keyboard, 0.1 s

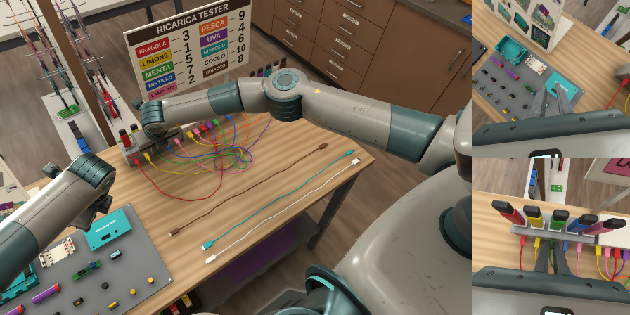R -255 821 644, -21 93 31, 82 -1 57, 11. L -369 738 347, -38 92 7, 16 -1 99, 23. Base. Camera 876, 1 80 60, 100 -1 0

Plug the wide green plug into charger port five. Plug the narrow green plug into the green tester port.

R> d2 s2 x11 L> f1 s2 q1 x4
